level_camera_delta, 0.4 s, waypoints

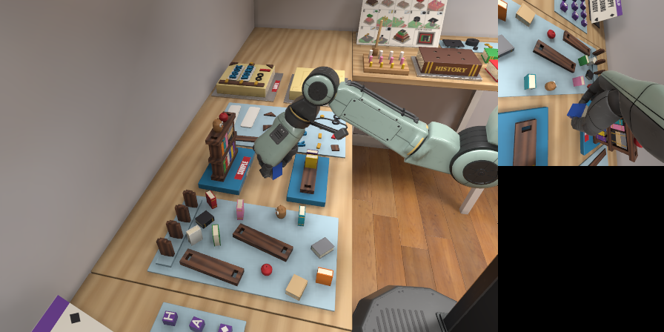R 53 570 645, 0 91 42, -82 24 -51, 16, tips 19 33 149, 20 82 150, 8 54 76, -14 51 67. Camera 690, -2 66 75, 100 3 0

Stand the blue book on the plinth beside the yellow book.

R581508554501578499485t501513497i502486497m500500500r500499500
